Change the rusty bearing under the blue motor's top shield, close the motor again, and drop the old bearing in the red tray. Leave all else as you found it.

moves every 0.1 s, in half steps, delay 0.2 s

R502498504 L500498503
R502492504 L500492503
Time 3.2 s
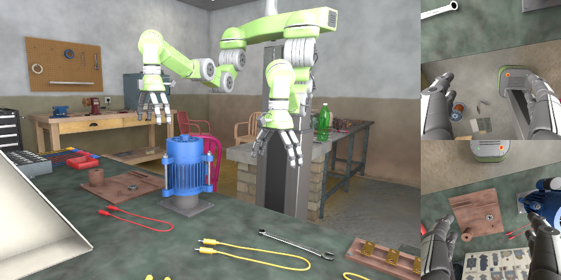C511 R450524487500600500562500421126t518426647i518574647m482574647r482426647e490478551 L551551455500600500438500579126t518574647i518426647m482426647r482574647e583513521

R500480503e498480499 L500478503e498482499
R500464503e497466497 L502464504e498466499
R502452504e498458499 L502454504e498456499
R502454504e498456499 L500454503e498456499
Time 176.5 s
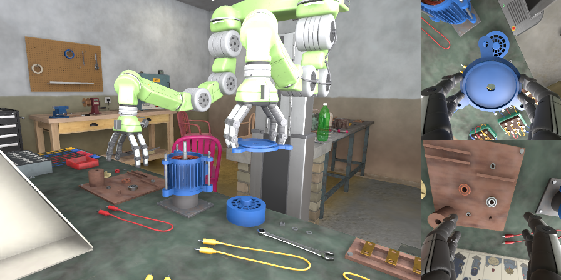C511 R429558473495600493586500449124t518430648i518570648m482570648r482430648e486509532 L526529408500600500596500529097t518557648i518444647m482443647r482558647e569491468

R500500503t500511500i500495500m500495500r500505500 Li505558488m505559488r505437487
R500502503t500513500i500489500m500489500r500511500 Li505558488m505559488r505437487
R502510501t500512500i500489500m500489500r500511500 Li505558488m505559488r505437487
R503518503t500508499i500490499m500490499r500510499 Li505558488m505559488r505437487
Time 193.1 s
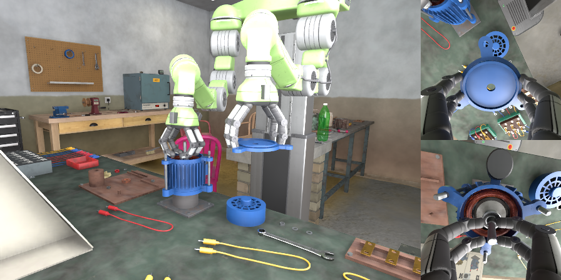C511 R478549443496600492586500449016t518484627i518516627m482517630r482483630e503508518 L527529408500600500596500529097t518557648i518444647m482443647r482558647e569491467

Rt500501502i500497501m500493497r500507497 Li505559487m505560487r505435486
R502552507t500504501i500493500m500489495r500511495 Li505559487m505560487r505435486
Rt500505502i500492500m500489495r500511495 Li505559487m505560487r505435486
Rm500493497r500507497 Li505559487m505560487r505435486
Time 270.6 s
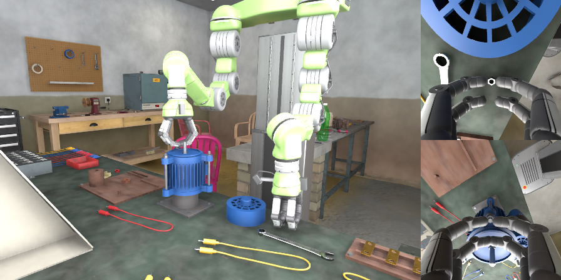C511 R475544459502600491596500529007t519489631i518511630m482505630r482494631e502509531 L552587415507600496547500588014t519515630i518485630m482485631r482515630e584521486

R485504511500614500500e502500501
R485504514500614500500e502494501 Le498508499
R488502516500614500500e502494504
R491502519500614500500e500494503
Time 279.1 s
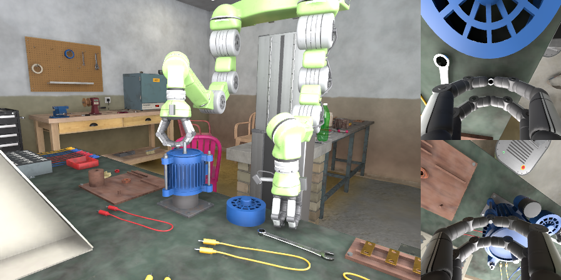C511 R472544460498600492597500475006t518489631i518511631m482505629r482495629e502511530 L551587415507600496547500588006t519511631i518488631m482494631r482506630e584523486

R490500515500612500500e502490501 Le498500499
R491500516500614500500e503484503 Le498502499
R496500517500614500500
R500500518500614500500
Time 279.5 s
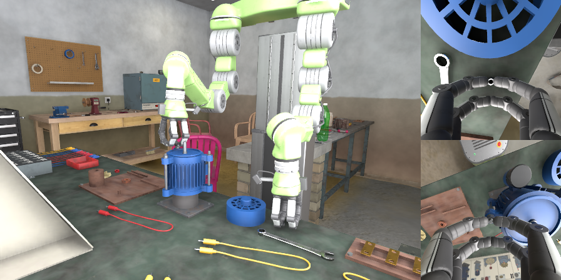C511 R469544462493600496545500411006t519489631i518511631m482505629r482495629e502510531 L552587415507600496547500588006t519511631i518488631m482494631r482506630e584523486

R503500518500612500500
R506500518500612500500
R510500516502614501500
R511500515502614501500
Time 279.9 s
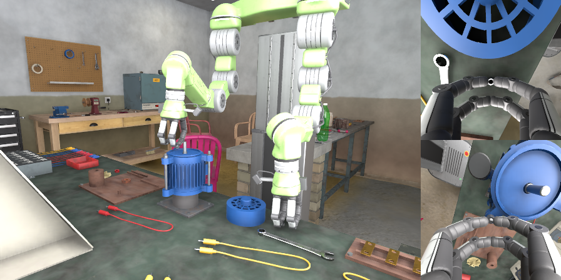C511 R469544466492600503462500407006t519489631i518511631m482505629r482495629e502510530 L551587415507600496547500588006t519511631i518488631m482494631r482506630e584523486

R514500512500612500500
R513500509500608500500
R513500506500586500500
R507500504500556500500
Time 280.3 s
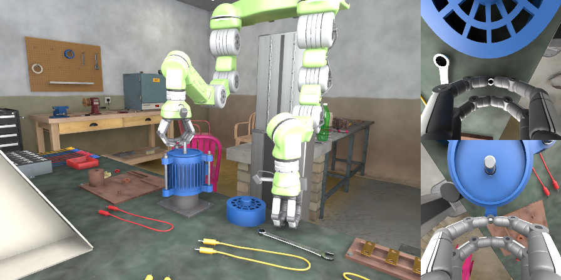C511 R472544468497600509406500467006t519489631i518511631m482505629r482495629e502506531 L552587415507600496547500588006t519511631i518488631m482494631r482506630e584523486

R502500504500526500500
hold
Lt500496498i500508495
hold
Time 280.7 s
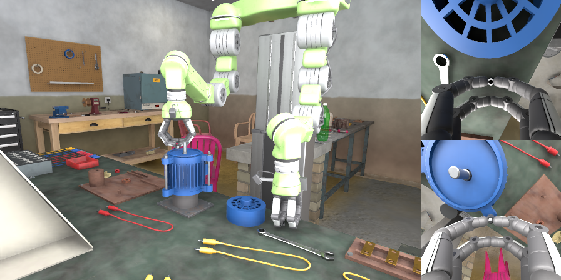C511 R473544469501600509400500502006t519489631i518511631m482505629r482495629e502504531 L552587415507600496547500588006t519511631i518488631m482494631r482506630e584523486

Rt500509494i500485491m500489493r500512493
Rt500503498i500494497m500496498r500504498 L500496503
R499500504499498502500t500499500i500501500m500501500r500499500 L500492503
R499500504499492502500t500499500 L499480502
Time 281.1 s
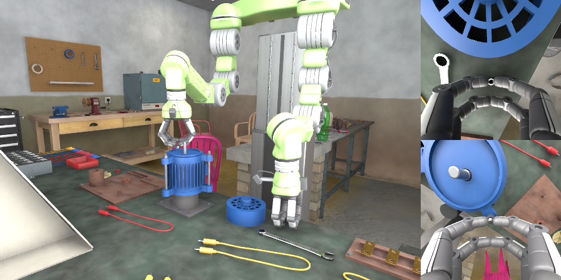C511 R473544469501600509400500502006t519489631i518511631m482505629r482495629e502504531 L552587415507600496547500588006t519511631i518489630m482494631r482506630e584523486

R497500503500480500500t500498500i500503500m500502500r500498500 L499464502
R492500501500444500500t500497500i500504500m500502499r500498499 L500444503
R486498498500406500500t500495500i500505500m500506500r500494500 L500428503501496498500t500495497i500507497
R485498495500388500500i500502500m500506501r500494501e502484504 L498412499501476498500e495488490
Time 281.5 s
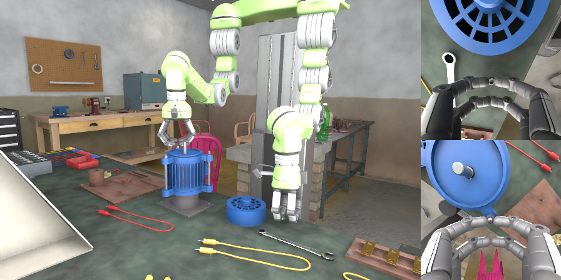C511 R473544469499600509401500489009t519487631i518513631m482507629r482492630e503504531 L551581415507600496547500588006t519511632i518489629m482494631r482506630e584522486

R488498492500386500500t500499500m500506502 L495402496500452500500
R491498489500386500500r500497501 L490398494501436498500
R493498486500386500500 L484400494501428498500
R498500487498384499500 L475400489500422500500
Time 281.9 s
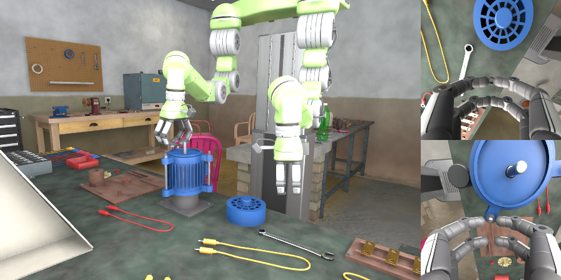C511 R469544467493600506441500420016t519484631i518516631m482513630r482487630e503501532 L551562414508600497525501597006t519511632i518489630m482494631r482506630e582518483

R501500487498384499500r500499500 L465404488500418500500
R503498487499386502500 L451412486500414500500
R506498487500386500500 L438424486500414500500
R509498487500384500500 L431444485502420501500
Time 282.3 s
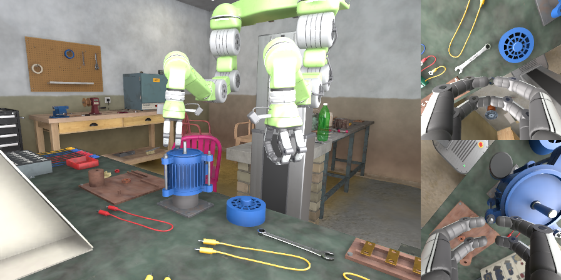C511 R469544463492600498523500403015t519484631i518515631m482514631r482486630e503500533 L544541412508600503467500594006t519511632i518489630m482494631r482506630e578501476

R512500489500386500500 L430464486502432501500
R515500495500386500500e500496500 L447482491500452500500t500494496i500506497e470476471
R517498499498384499500 L467492495500472500500
R519498503498384499500 L486498501499488502500
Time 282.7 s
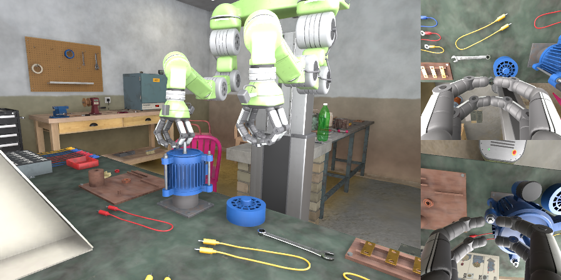C511 R471545460496600493589500455015t519484631i518515631m482515631r482485630e504498534 L529530409506600507422500563006t519511632i518489630m482494631r482506630e570484467

R519498506500386500500e497492497 L496498502499496502500
R516498509500386500500e498496496
R515498510500384500500e497498495
R511498512500384500500e497496495
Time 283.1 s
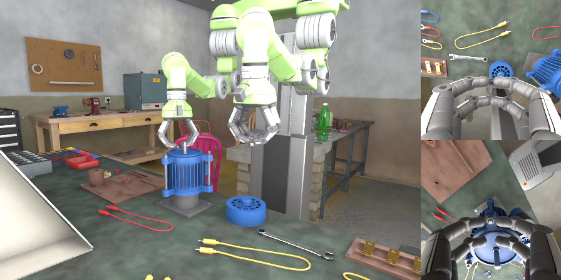C511 R475545460503600492592500539015t519484631i518515631m482515631r482485630e504497535 L526530408505600508417500555006t519511631i518489630m482494631r482506630e567483465

R508500515500384500500
R506498518500384500500e498492496
R504500520500384500500e498500496
R500498518498386499500e498496496 L502498504
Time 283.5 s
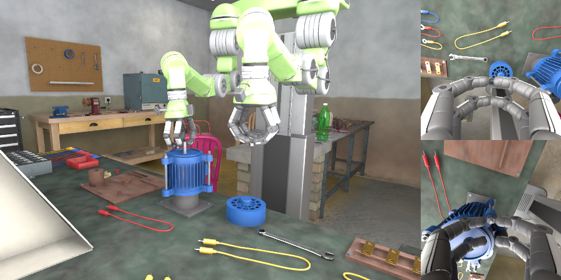C511 R477545463508600498530500596015t519484631i518515631m482515631r482485630e503495534 L526530408505600508417500556006t519511631i518489630m482494631r482506630e567483465

R496498517498386499500 Li501506498
R494498516500384500500e498492496
R493500515500384500500e500502494
R488498511500384500500e498500496
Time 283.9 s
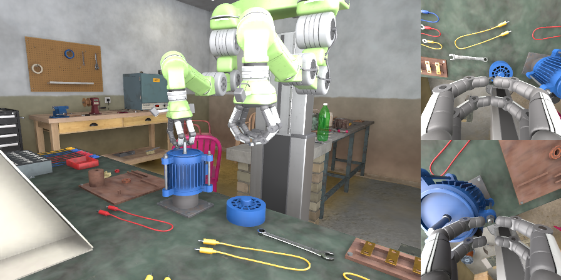C511 R477544467508600504447500585015t519484631i518515631m482515631r482485630e503493534 L526530408505600508417500556006t519511631i518489631m482494631r482506630e567483465

R485498508500388500500e500494497
R489500506500410500500
R493500505500438500500
R496500505500468500500 Li501508496
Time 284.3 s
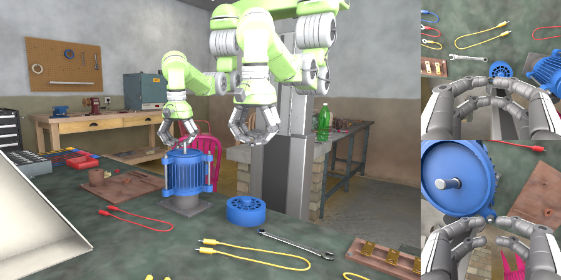C511 R474544468502600509402500517015t519484631i518515631m482515631r482485630e503493533 L526530408505600508417500556006t519510631i518488632m482494631r482506630e567483465

hold
hold
hold
R502498501t500506500i500494500m500495500r500505500
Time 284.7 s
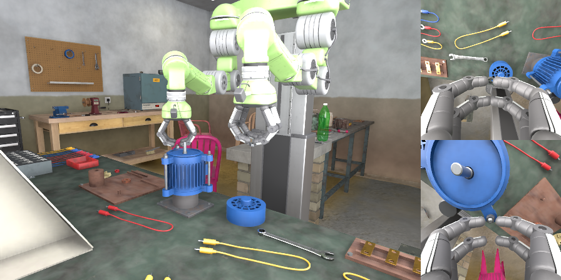C511 R473545469500600509400500497015t519484631i518515631m482515631r482485630e504492534 L526530408505600508417500556006t519510631i518488632m482494631r482506630e567483465

hold
Rm500495500
Rt500499500m500495500r500505500
R500500503500504500500i500499499m500495500r500505500
R500500503500508500500m500495500r500505500
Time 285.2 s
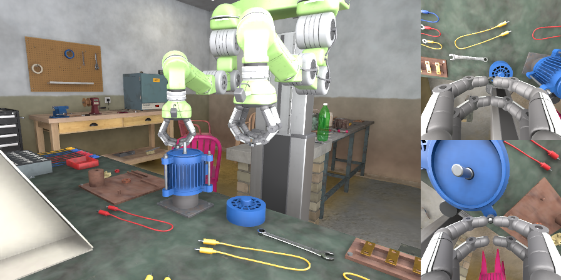C511 R473544469500600509400500497007t519489631i518512632m482510631r482490630e504491534 L526530408505600508417500556006t519510631i518488632m482494631r482506630e567483465

R506500502500522500500t500502499i500496498m500497499r500502499
R509500502500542500500t500504498i500494497m500496497r500504497
R511500499500572500500t500505498i500493497m500495497
R514500496500600500500i500491496m500495496r500505497 Lt500496497i501508495
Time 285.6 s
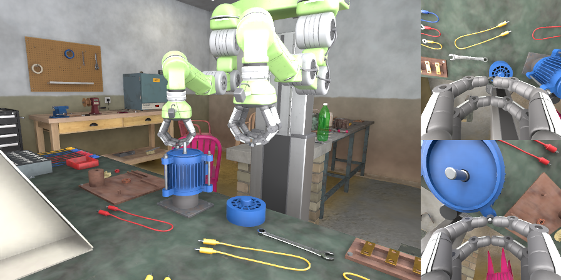C511 R473544469501600509400500510007t519488631i518511631m482506631r482493631e503492534 L526530408505600508417500556006t519510631i518488632m482494631r482506630e567483465

R514500493500612500500t500505497m500494496r500506496
R514500491500614500500t500506497i500490495r500507496
R510500488500614500500i500489494m500493496e498522496
R506500487500614500500t500507496i500488493m500492495r500508495e498520496 Le498500499
